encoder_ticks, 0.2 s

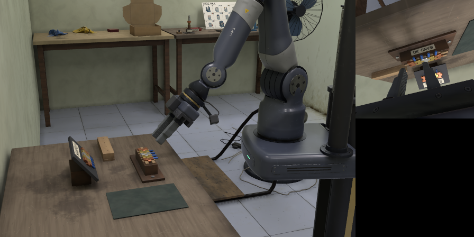R joints -26 22 126 -144 15 -26, 446 155 77, 68 17 -72, -24 97 0, 34. Torso joints 455. Camera 454 1231 490, -5 -95 -32, -100 6 0
1747,2301,3480,414,2213,1749,34,455

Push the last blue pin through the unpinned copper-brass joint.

1739,2229,3501,588,2180,1577,74,455
